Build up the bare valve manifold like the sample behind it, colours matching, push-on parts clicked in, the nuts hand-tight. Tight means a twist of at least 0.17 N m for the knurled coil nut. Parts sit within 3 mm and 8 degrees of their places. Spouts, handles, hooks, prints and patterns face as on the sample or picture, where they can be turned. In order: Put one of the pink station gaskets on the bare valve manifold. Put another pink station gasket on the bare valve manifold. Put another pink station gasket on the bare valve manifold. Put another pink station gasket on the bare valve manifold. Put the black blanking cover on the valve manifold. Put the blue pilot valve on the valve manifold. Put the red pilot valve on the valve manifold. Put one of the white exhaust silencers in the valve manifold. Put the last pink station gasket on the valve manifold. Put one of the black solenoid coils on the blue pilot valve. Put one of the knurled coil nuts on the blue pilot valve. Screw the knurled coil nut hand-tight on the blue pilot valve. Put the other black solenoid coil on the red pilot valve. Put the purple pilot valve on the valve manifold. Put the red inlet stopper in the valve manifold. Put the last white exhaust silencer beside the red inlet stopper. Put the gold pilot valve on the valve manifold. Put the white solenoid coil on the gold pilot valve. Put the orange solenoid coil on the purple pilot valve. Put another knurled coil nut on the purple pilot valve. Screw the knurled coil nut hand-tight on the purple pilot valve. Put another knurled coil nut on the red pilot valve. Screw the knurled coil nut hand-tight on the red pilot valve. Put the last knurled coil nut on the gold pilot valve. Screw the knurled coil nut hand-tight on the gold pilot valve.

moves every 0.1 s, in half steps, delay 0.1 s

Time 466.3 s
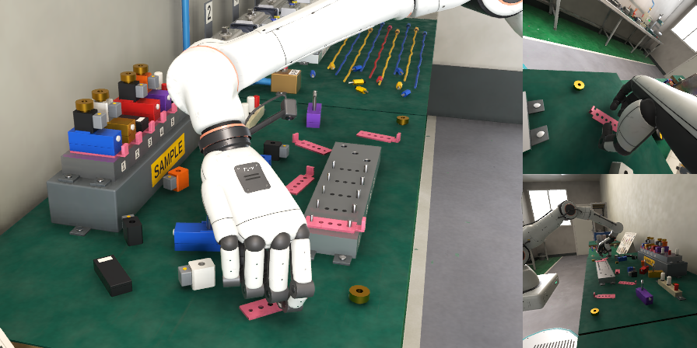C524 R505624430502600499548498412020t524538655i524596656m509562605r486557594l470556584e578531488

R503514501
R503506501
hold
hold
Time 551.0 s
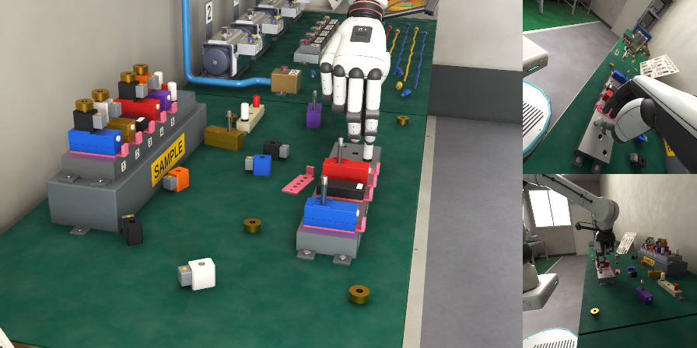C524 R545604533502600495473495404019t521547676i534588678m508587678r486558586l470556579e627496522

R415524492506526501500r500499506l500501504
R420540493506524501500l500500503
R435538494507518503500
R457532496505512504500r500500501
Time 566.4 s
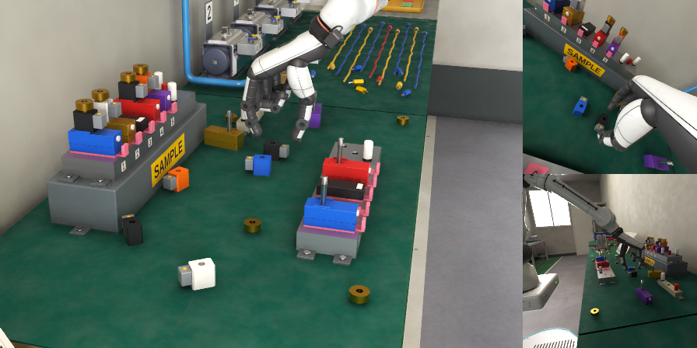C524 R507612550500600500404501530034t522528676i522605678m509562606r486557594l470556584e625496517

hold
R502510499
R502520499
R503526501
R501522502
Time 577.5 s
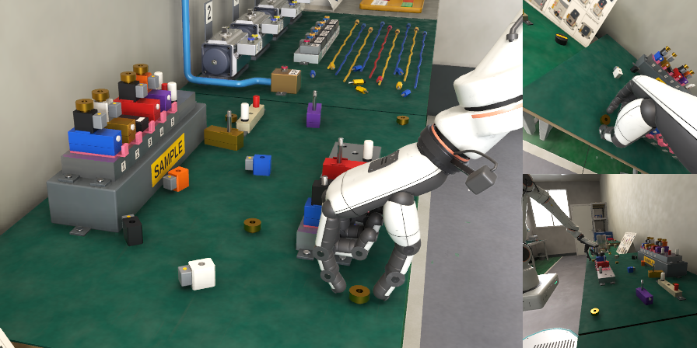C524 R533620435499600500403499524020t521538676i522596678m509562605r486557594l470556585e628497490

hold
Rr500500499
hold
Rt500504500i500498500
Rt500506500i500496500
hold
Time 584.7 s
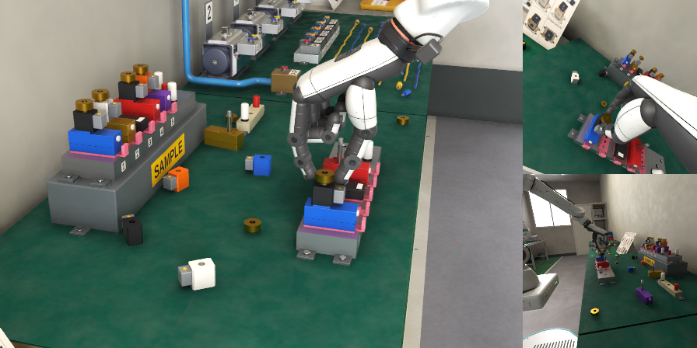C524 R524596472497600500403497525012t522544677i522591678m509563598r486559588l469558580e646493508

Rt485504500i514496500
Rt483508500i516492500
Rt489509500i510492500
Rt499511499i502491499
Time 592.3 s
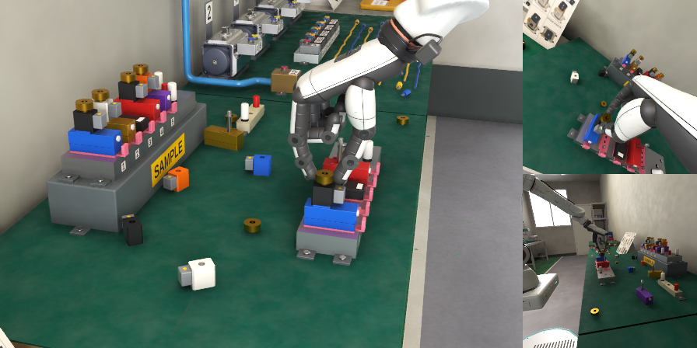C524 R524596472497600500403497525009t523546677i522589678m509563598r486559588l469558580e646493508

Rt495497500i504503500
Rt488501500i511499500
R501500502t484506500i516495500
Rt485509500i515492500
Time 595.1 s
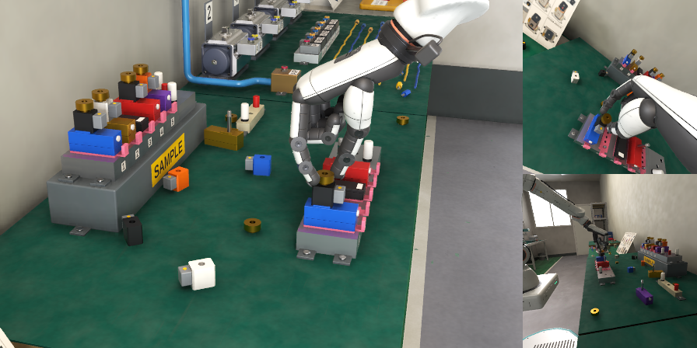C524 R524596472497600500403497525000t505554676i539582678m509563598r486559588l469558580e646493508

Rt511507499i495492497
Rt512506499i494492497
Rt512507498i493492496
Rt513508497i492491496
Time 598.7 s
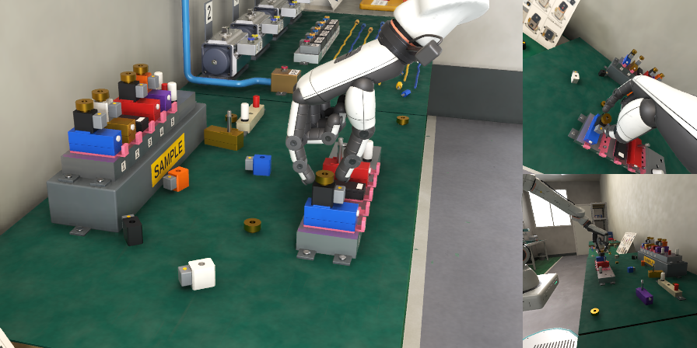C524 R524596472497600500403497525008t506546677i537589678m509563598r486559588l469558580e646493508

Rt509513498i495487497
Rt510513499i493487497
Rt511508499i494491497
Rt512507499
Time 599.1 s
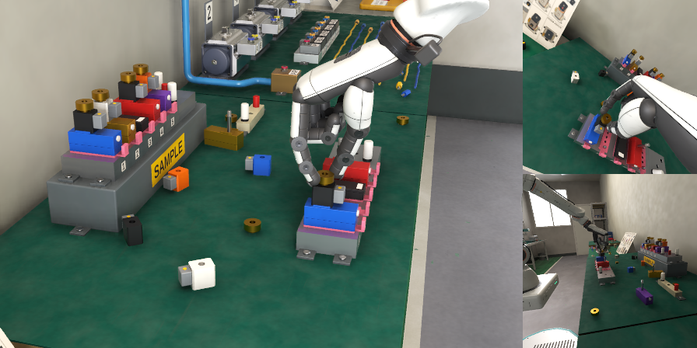C524 R524596472497600500403497525000t505554676i538582678m509563598r486559588l469558580e646493508

Rt513507498i495491496
Rt514508497i494491496
Rt514509497i493490496
Rt513510496i492489495
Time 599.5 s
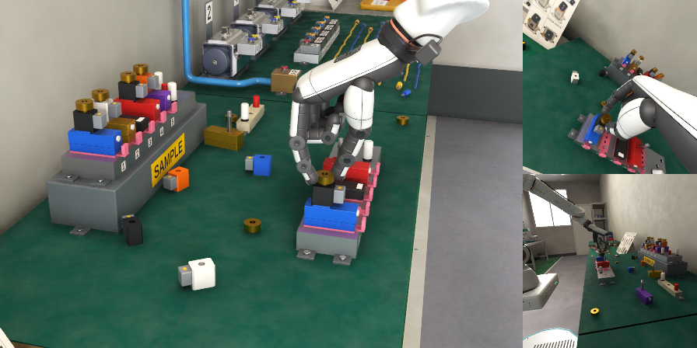C524 R524596472497600500403497525003t510550676i534586679m509563598r486559588l469558580e646493508

Rt511512496i493488496
Rt510513496i495487496
Ri498487496
Rt501498500i498502500
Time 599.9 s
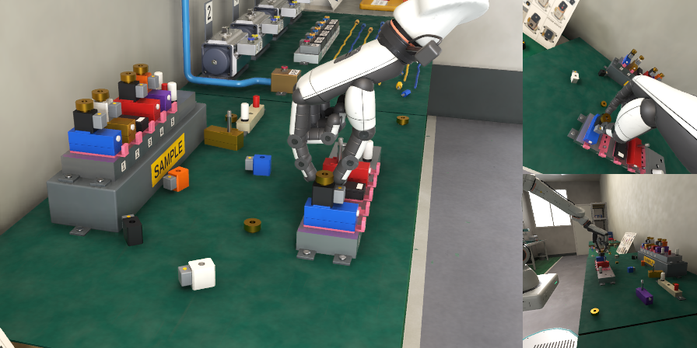C524 R524597472497600500403497525007t521547677i523588678m509563598r486559588l469558580e646493508

Rt500495500i500505500
Rt498495500i502505500
Rt492497500i507502500
R501500502t486502500i513498500
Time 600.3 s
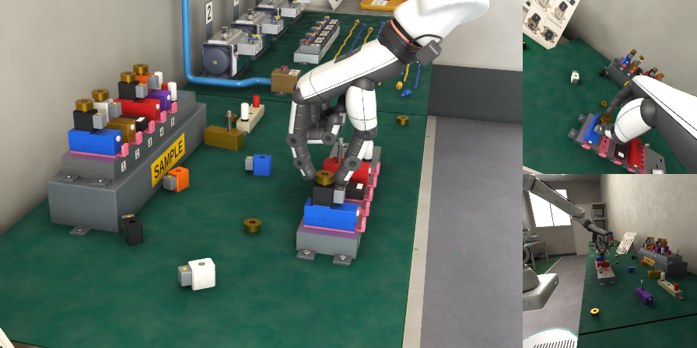C524 R524596472497600500403497525013t522543677i522592678m509563598r486559588l469558580e646493508

Rt483507500i516493500
Rt488509499i512491499
Rt496510499i503490499
Rt506512499i496488498
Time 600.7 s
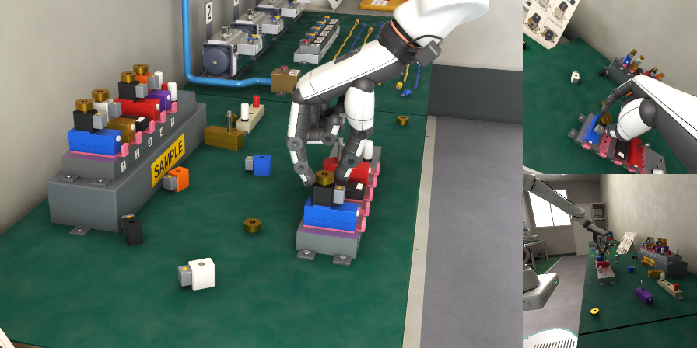C524 R524597472497600500403497525006t504548677i539587678m509563598r486559588l469558580e646493508

Rt510513498i493487497
Rt511508499i495491497
Rt511507499i495492497
Rt512507499i495492497
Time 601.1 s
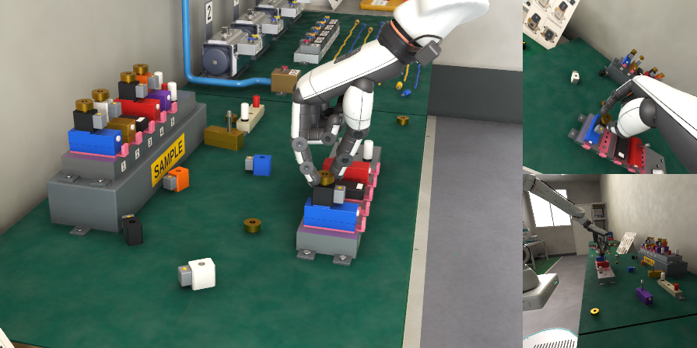C524 R524597472497600500403497525000t506554676i537581678m509563598r486559588l469558580e646493508

Rt512507498i494492496
Rt513508497i493491496
Rt513509496i492490495
Rt513511496i493489496
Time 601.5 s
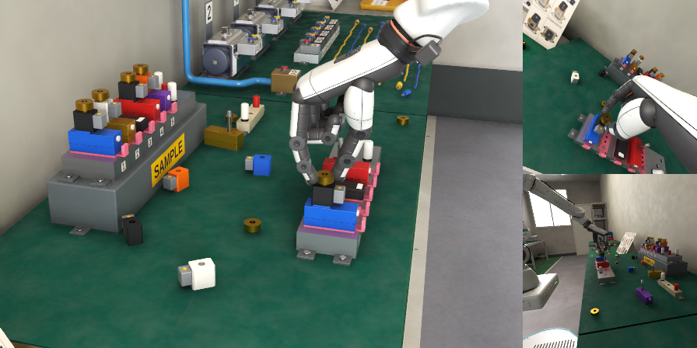C524 R524597472497600500403497525002t510551677i534585678m509563598r486559588l469558580e646493508

Rt512513496i495488496
Ri497487496
Rt504499500i497501500
Rt502496499i499504499
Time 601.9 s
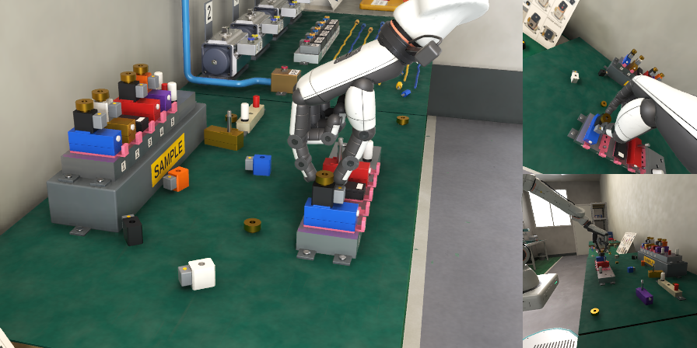C524 R524597472497600500403497525008t520547677i523589678m509563598r486559588l469558580e646493508

Rt500496499i500504500
Rt496497500i504503500
Rt489501500i511499500
Rt483506500i515495500
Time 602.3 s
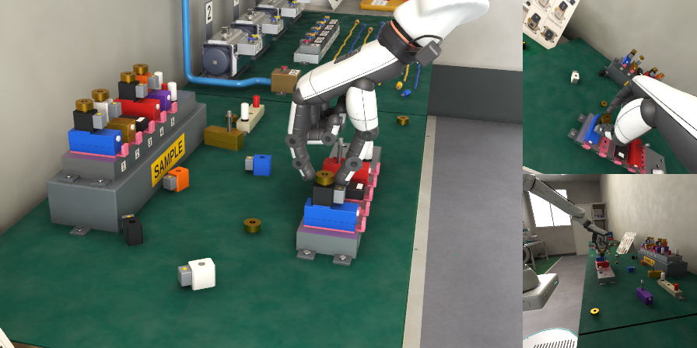C524 R524597472497600500403497525014t521542676i523593678m509563598r486559588l469558580e646493508

Rt484509500i514492500
Rt492509500i507491500
Rt503511499i499489498
Rt510513498i494487496
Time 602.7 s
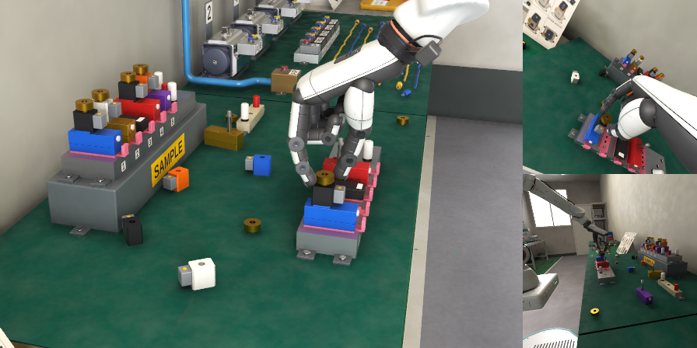C524 R524597472497600500403497525003t503550677i540585678m509563598r486559588l469558580e646493508

Rt512509499i494490497
Rt511507499
Rt511507499i495491497
Rt511508497i494491496
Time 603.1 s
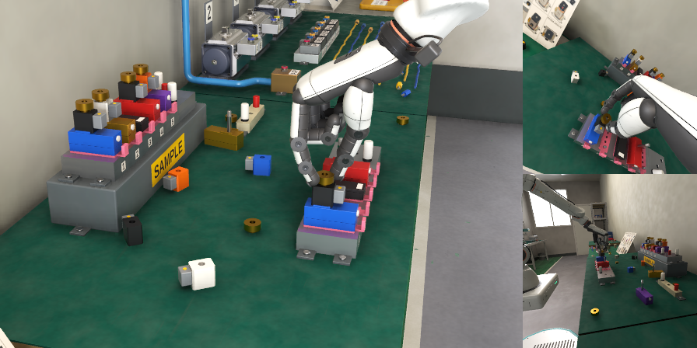C524 R524597472497600500403497525000t508553677i537583678m509563598r486559588l469558580e646493508

Rt511509497i493490496
Rt512510496i493490495
Rt512511496i494489496
Rt511512496i494488496
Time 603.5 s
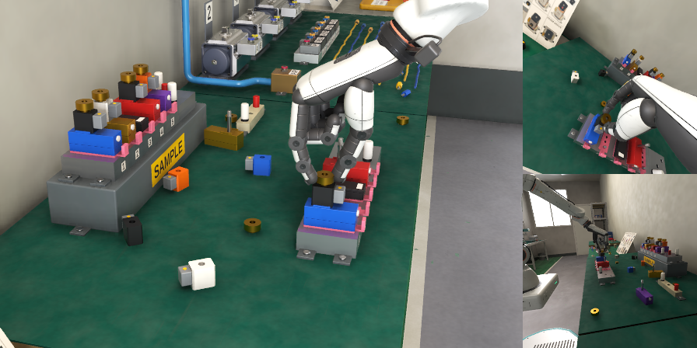C524 R524597472497600500403497525004t513550677i532586679m509563598r486559588l469558580e646493508

Rt510513496i495487496
Rt504499500i496501500
Rt502497500i499503500
Rt501495499i500505500
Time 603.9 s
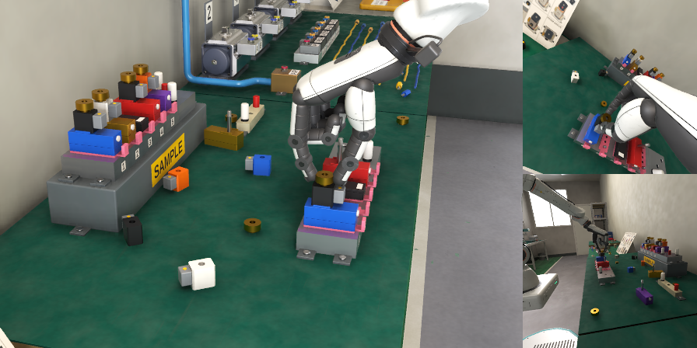C524 R524597472497600500403497525008t522547677i522588678m509563598r486559588l469558580e646493508

Rt498496499i502504499
Rt491499500i508501500
Rt485504500i514497500
Rt483508500i515492500
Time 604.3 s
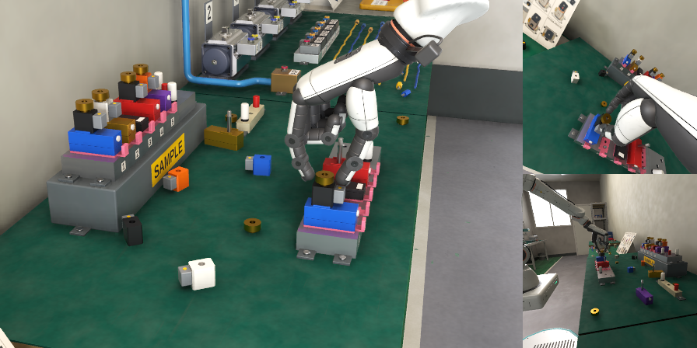C524 R524597472497600500403497525015t521542676i523593678m509563598r486559588l469558580e646493508

Rt489509500i510491500
Rt499510500i502490499
Rt507513499i495488498
Rt510513498i493487496
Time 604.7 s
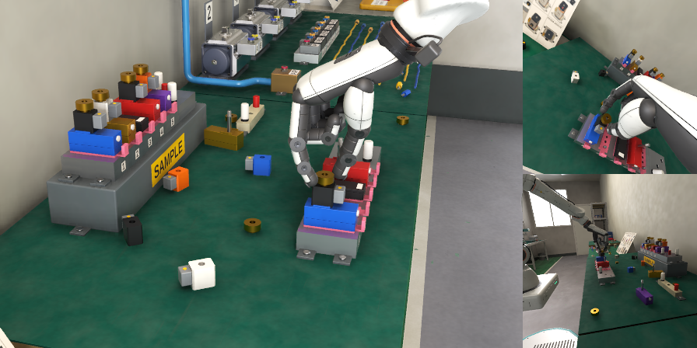C524 R524597472497600500403497525000t503551676i540583678m509563598r486559588l469558580e646493508

Rt511507499i495491497
Ri495492497
Rt512507498i495492496
Rt513508497i494492496
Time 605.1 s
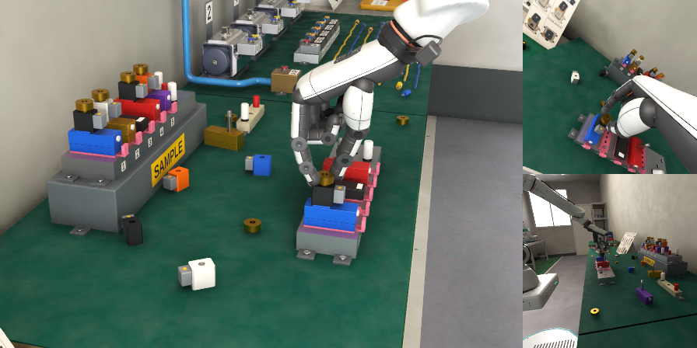C524 R524597472497600500403497525000t507553677i536582678m509563598r486559588l469558580e646493508

Rt513509497i493491496
Rt514510496i493490496
Rt513511496i493489496
Rt512513496i495487496
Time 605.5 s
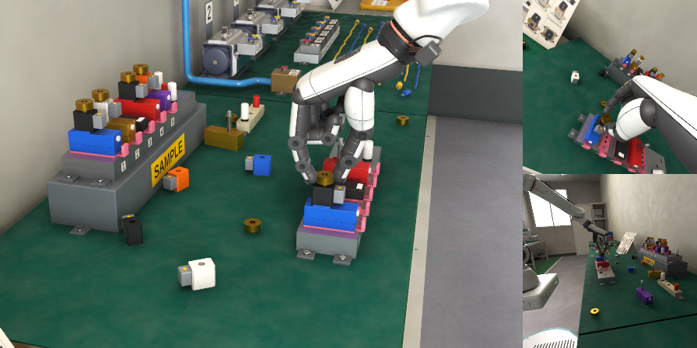C524 R524597472497600500403497525006t513548677i529587678m509563598r486559588l469558580e646493508

Rt510514496i497487496
Rt503499500i498501500
R502498499t500496500i499504500
Rt498495500i501505500
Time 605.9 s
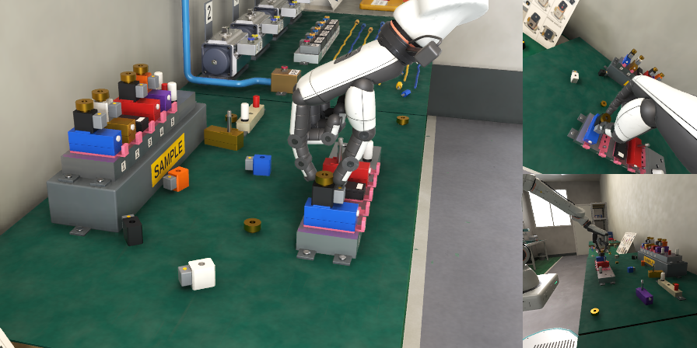C524 R524597472497600500403497525008t523546677i522589678m509563598r486559588l469558580e646493508

Rt494497499i506502499
R501500502t487502499i512499499
Rt483507499i516494500
Rt485509500i513492500
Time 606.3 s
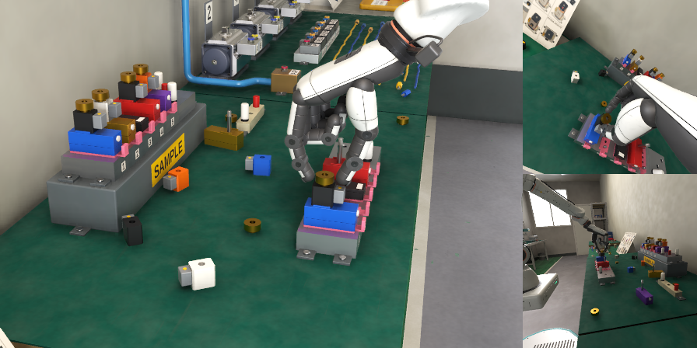C524 R524597472497600500403497525014t516543676i528592678m509563598r486559588l469558580e646493508

Rt494510500i505491500
Rt504512499i497489498
Rt510513499i493487497
Rt512508499i495490497
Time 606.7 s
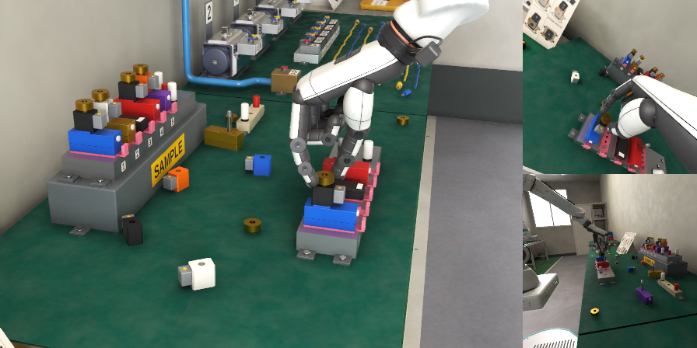C524 R524597472497600500403497525000t504554676i539582678m509563598r486559588l469558580e646493508

Rt511506499i495491497
Rt511507499i495492497
Rt511507498i494491497
Rt512508497i494491496
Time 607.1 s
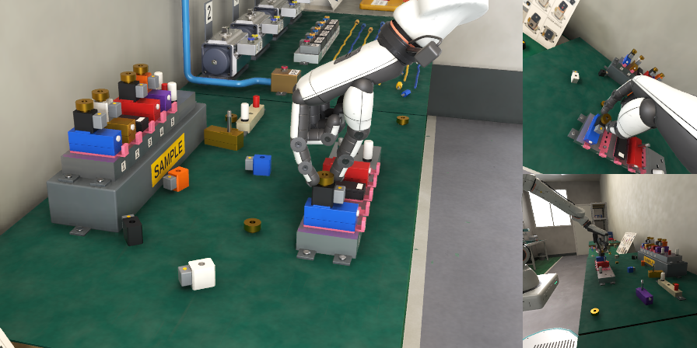C524 R524597472497600500403497525000t509553677i535583678m509563598r486559588l469558580e646493508

Rt513509496i493490495
Rt513510496i493489496
Rt512512496i494488496
Rt510513496i496488496
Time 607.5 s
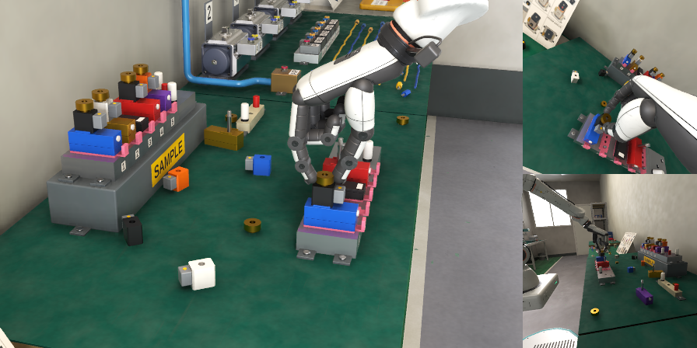C524 R524597472497600500403497525006t516548676i528587678m509563598r486559588l469558580e646493508

Rt504499500i497501500
Rt502497500i499504500
Rt501496500i500505500
Rt497497499i503503499
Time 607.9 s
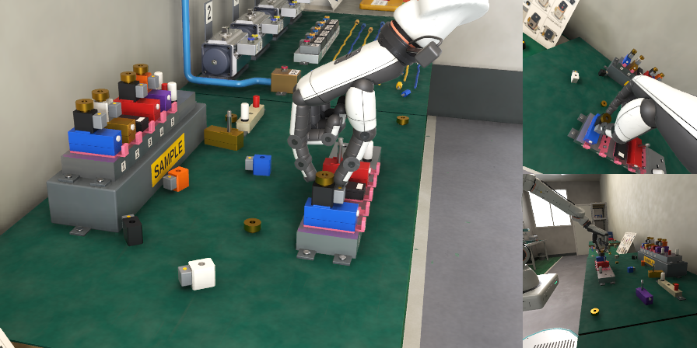C524 R524597472497600500403497525010t521545677i522590678m509563598r486559588l469558580e646493508

Rt490500500i509500500
Rt484505500i515496500
Rt484508500i515492500
Rt491509499i509492499
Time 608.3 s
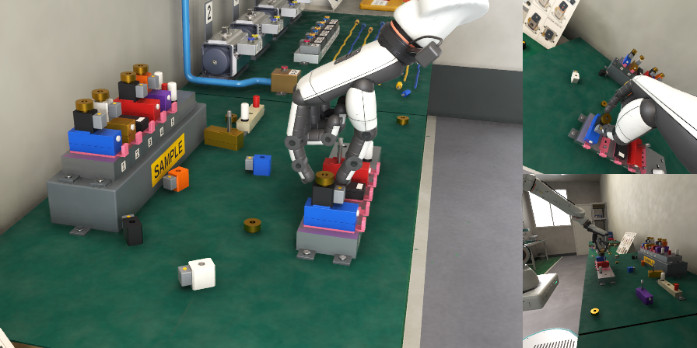C524 R524597472497600500403497525012t512544677i531591678m509563598r486559588l469558580e646493508

Rt501511499i500490499
Rt508513498i494487497
Rt510513498i493487496
Rt511507499i495491497
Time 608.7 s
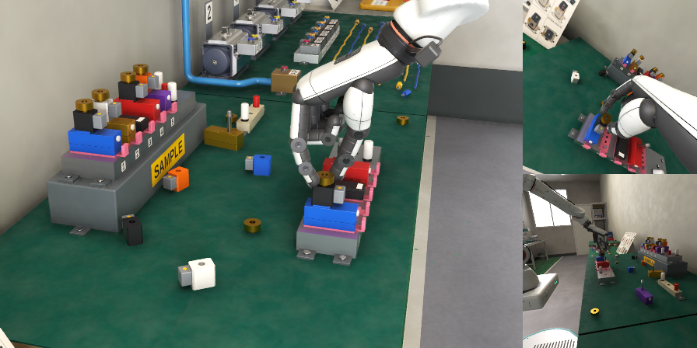C524 R524597472497600500403497525000t505554676i538582678m509563598r486559588l469558580e646493508

Rt512507499i495492497
Rt513507499i495492497
Rt513508497i493491496
Rt514509497i493491496
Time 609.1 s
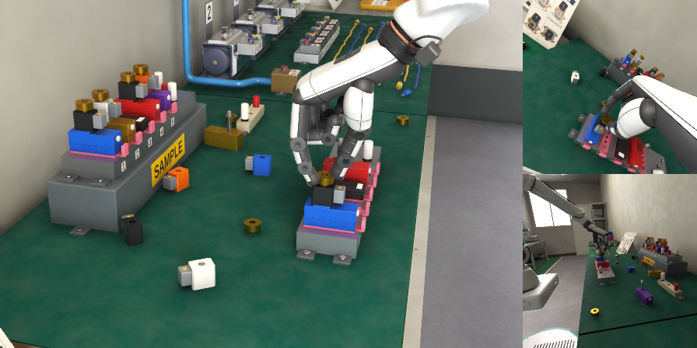C524 R524597472497600500403497525000t508552676i535584678m509563598r486559588l469558580e646493508

Rt515510496i493489495
Rt514512496i494488496
Rt511513496i495487496
hold
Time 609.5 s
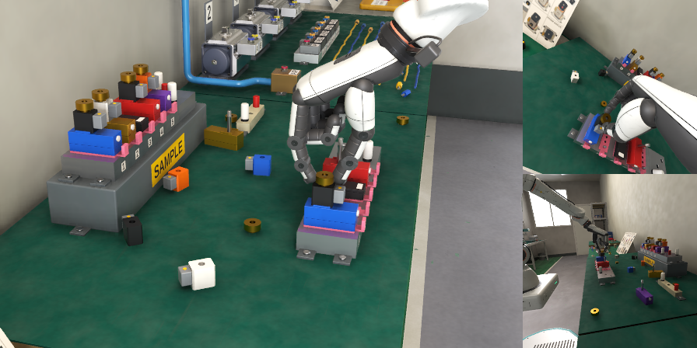C524 R524597472497600500403497525007t519547677i526588678m509563598r486559588l469558580e646493508

Rt501498500i498502500
Rt499495500i499505500
Rt497495500i501505500
Rt492497500i507502500
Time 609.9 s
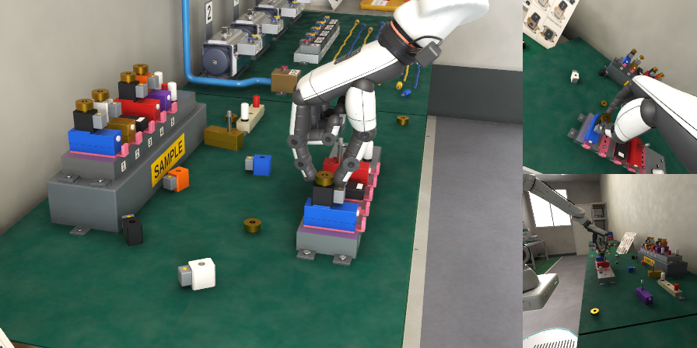C524 R524597472497600500403497525010t522545677i522590678m509563598r486559588l469558580e646493508

Rt486502500i514497500
Rt483507500i516493500
Rt488509499i512491499
Rt496510499i503491499
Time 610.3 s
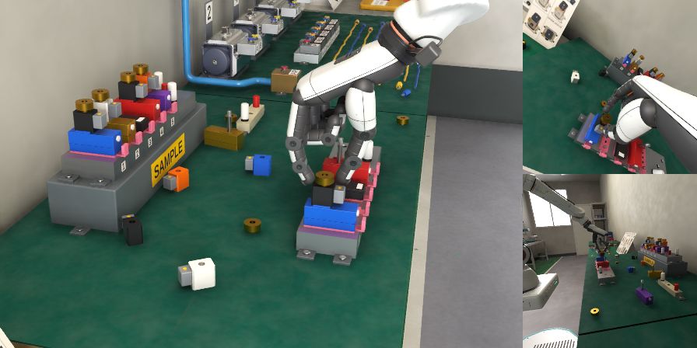C524 R524597472497600500403497525011t509545677i535590678m509563598r486559588l469558580e646493508

Rt506512499i496488498
Rt510513498i493487497
Rt511508499i495491497
Rt511507499i495492497
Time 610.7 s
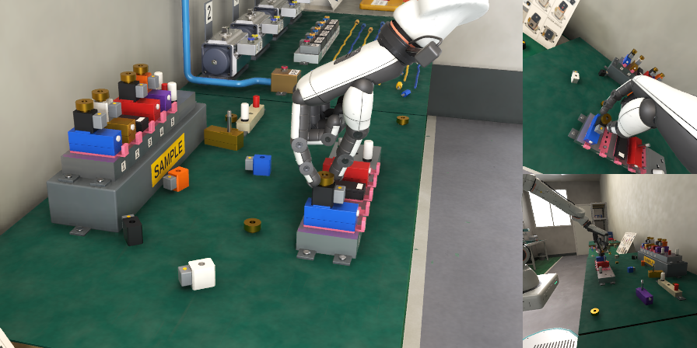C524 R524597472497600500403497525000t506555676i538581678m509563598r486559588l469558580e646493508

Rt512507499i495492497
Rt512507497i494492496
Rt512508497i493491496
Rt513509496i493490495
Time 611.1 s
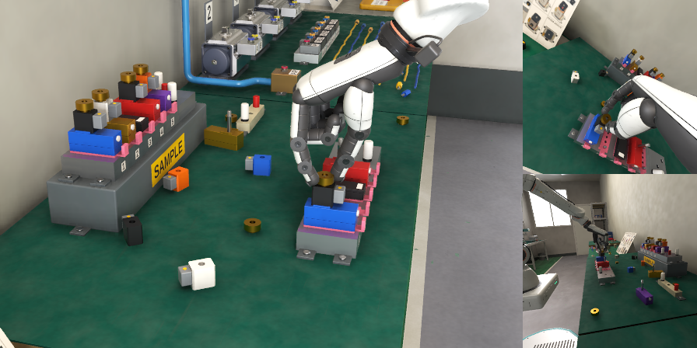C524 R524597472497600500403497525001t510551677i534584679m509563598r486559588l469558580e646493508

Rt512511496i493489496
Rt512512496i495488496
Ri496487496
Rt504499500i497501500
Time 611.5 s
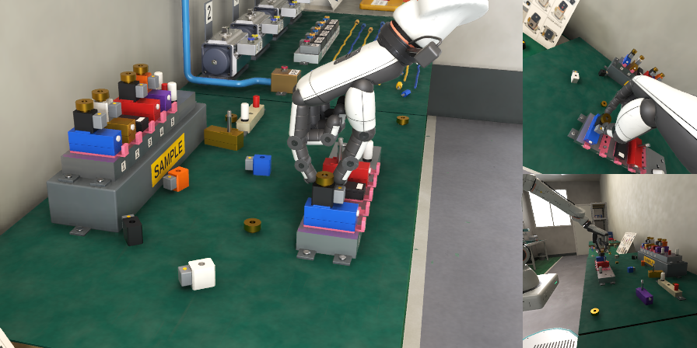C524 R524597472497600500403497525008t518547676i525588678m509563598r486559588l469558580e646493508

Rt502496500i499504500
Ri500505500
Rt496498500i504503500
Rt489501500i511499500
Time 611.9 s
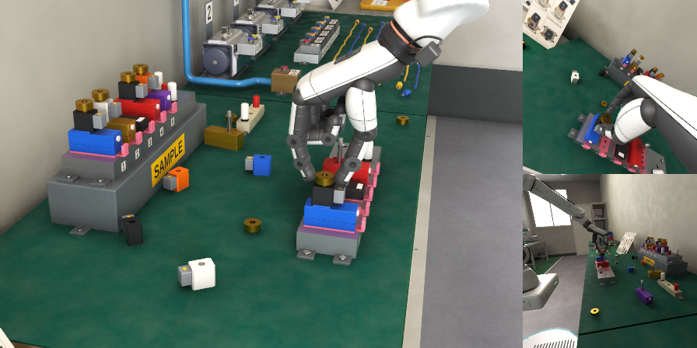C524 R524597472497600500403497525013t522543677i522592678m509563598r486559588l469558580e646493508

R501500502t483506500i516495500
Rt484508500i514492500
Rt493509499i507491499
Rt503511499i499489498
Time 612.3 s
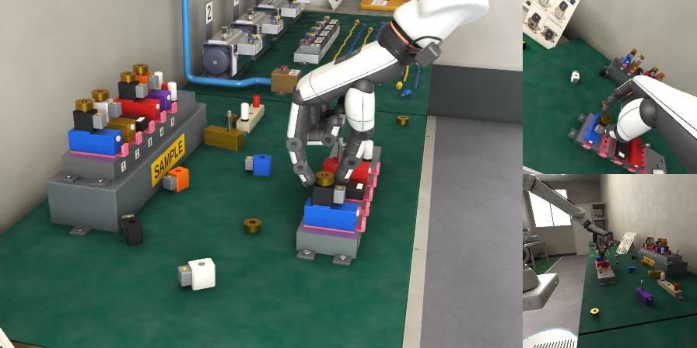C524 R524597472497600500403497525008t505547677i538588678m509563598r486559588l469558580e646493508

Rt510513498i494487497
Rt512509499i494490497
hold
hold
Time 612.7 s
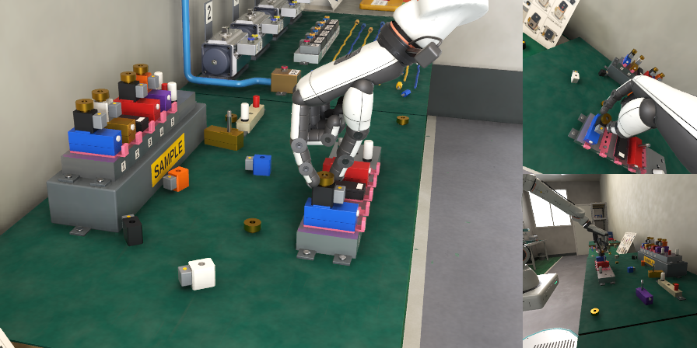C524 R524597472497600500403497525000t506553676i538582678m509563598r486559588l469558580e646493508

Ri496490497
Rt509509498
Ri495490496
Rt509509498
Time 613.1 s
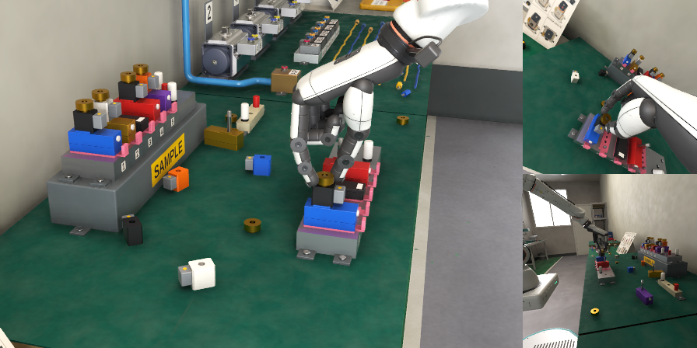C524 R524597472497600500403497525001t509552677i536584679m509563598r486559588l469558580e646493508

hold
Ri496490496
Rt505513497i497487496
Rt502508497i499492497
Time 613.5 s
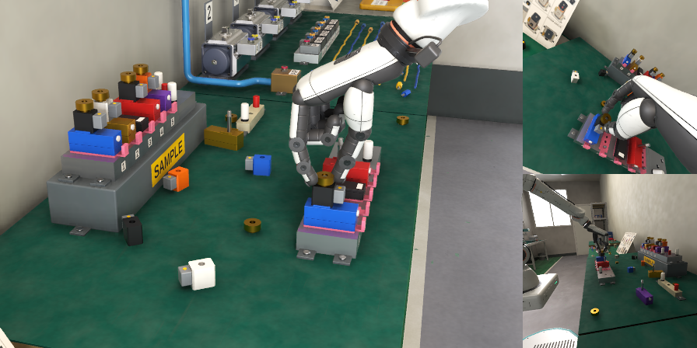C524 R524597472497600500403497525003t511550677i534585678m509563598r486559588l469558580e646493508

Rt497500499i502499499
Rt495496499i503503499
Rt498495500i500504500
Rt504494500i495505500
